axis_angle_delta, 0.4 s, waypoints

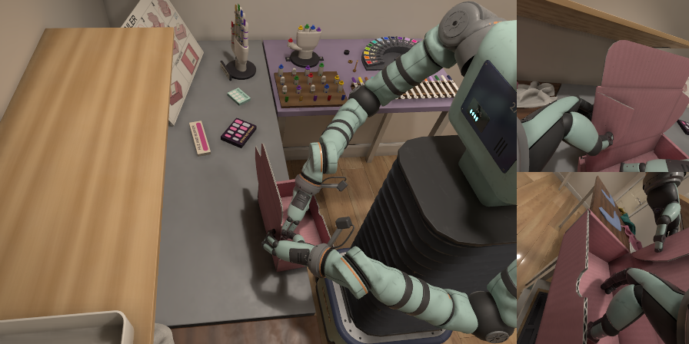R 447 -5 15, 15 -9 -98, 55 83 1, 63, tips 12 2 105, 17 77 105, 4 78 105. L 496 78 124, 8 -82 -57, -100 -10 0, 10, tips 12 -32 101, 17 -52 103, 3 -56 104. Base. Camera 625 476 837, -11 -62 -77, -99 11 5

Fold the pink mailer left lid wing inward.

right position: 0.0 -0.2 -0.9; rotation: -0.73 0.67 -0.10 0.6; gripper: 6.3; thumb: 0.1 0.1 0.0; index: 0.1 0.0 0.0; middle: 0.0 -0.1 0.0
left position: 0.2 -0.3 -0.1; rotation: 0.10 0.86 -0.50 0.1; gripper: 0.0; thumb: 0.2 -0.8 -0.1; index: 0.0 0.8 -0.2; middle: 0.0 0.6 -0.1
base: 0.0 0.0 0.0
